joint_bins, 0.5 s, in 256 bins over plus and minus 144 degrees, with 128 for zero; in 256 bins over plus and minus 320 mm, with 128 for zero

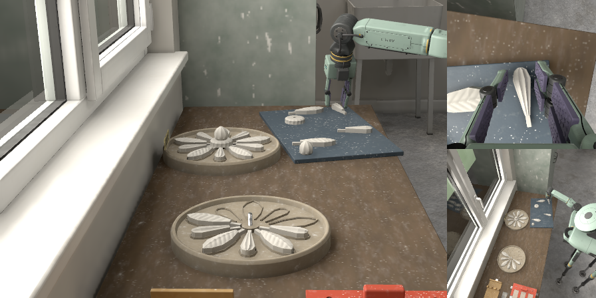R joints 84 96 -85 78 -103 85 60, 689 -500 40, 15 -32 -94, -91 -42 0, 38. Torso joints 618. Base. Camera 268 1576 582, 34 -89 -31, -94 -35 -3

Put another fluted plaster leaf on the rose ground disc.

128 128 128 128 128 128 128 38 128 128 128 128
